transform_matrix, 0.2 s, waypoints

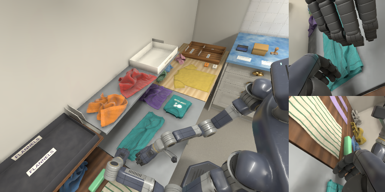R 493 254 86, 41 -5 -91, 29 95 7, 40, tips 15 20 125, 21 74 126, 4 74 125, -13 75 122, -28 77 109. L 609 319 66, 28 3 -96, -16 99 -2, 39, tips 15 -20 124, 21 -74 125, 4 -74 125, -12 -74 122, -28 -77 110. Base. Camera 250 497 978, 43 -56 -71, -84 -54 -8
right matrix: -0.865 0.292 0.409 0.493 0.296 0.954 -0.054 0.254 -0.406 0.075 -0.911 0.086; gripper: 0.040; thumb: 0.015 0.020 0.125; index: 0.021 0.074 0.126; middle: 0.004 0.074 0.125; ring: -0.013 0.075 0.122; little: -0.028 0.077 0.109
left matrix: -0.944 -0.165 0.285 0.609 -0.163 0.986 0.028 0.319 -0.286 -0.020 -0.958 0.066; gripper: 0.039; thumb: 0.015 -0.020 0.124; index: 0.021 -0.074 0.125; middle: 0.004 -0.074 0.125; ring: -0.012 -0.074 0.122; little: -0.028 -0.077 0.110
base: 0.000 0.000 0.000

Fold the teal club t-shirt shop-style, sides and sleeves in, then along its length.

right matrix: -0.880 0.201 0.430 0.486 0.203 0.978 -0.043 0.282 -0.430 0.050 -0.902 0.074; thumb: 0.015 0.019 0.125; little: -0.028 0.076 0.109
left matrix: -0.953 -0.052 0.299 0.606 -0.054 0.999 0.002 0.311 -0.299 -0.014 -0.954 0.058; little: -0.028 -0.076 0.110
